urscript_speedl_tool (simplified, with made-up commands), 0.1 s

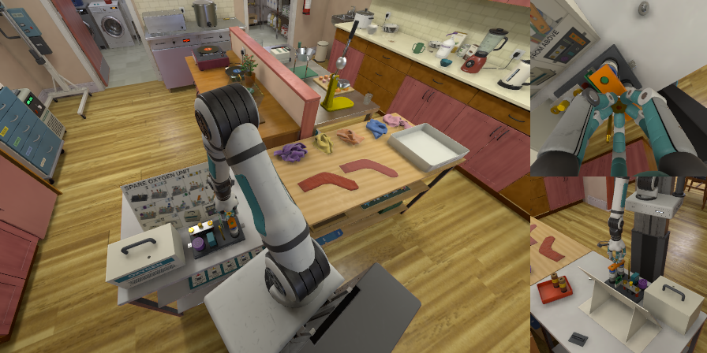R -172 836 465, 0 100 0, 40 0 -92, 19, tips 0 -16 146, 17 -5 146, 11 15 147, -10 16 146, -17 -5 146. Base. Camera 1018, 0 77 64, 100 0 0

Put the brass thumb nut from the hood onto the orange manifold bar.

speedl(in_tool([-0.004, -0.003, 0.042, 0.00, 0.00, 0.00]), a=5)
rq_move(248)
set_thumb([0.000, 0.000, 0.000])
set_index([-0.002, 0.018, 0.000])
set_middle([0.000, 0.000, 0.000])
set_ring([-0.008, -0.010, -0.001])
set_little([0.000, 0.000, 0.000])
set_base([0.000, 0.000, 0.00])
